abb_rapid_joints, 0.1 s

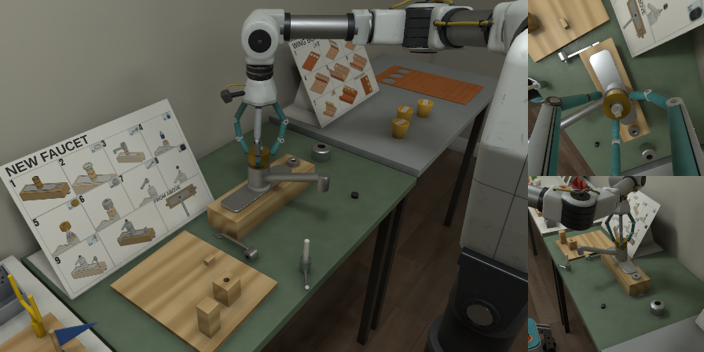R joints 71 40 -75 82 -106 90 -87, 581 -177 162, 2 0 -100, 59 -80 1, 60, tips 0 -37 200, 31 18 199, -32 18 199. Torso joints 448. Base. Camera -18 521 718, 53 -64 -56, -77 -64 0
MoveAbsJ [71.4,40.1,-75.2,81.7,-105.5,89.5,-86.7], vmax, fine, tool0;
g_MoveTo 60.2;
Set_thumb [0.0,-36.8,199.7];
Set_index [31.1,18.2,199.2];
Set_middle [-31.9,18.2,199.2];
Set_torso [447.7];
Set_base [0.0,0.0,0.0];

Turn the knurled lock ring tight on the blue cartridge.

MoveAbsJ [71.4,40.1,-75.3,81.6,-105.4,89.4,-88.7], vmax, fine, tool0;
g_MoveTo 60.5;
Set_index [31.3,18.7,199.2];
Set_middle [-31.7,17.8,199.3];
Set_base [0.0,0.1,0.0];
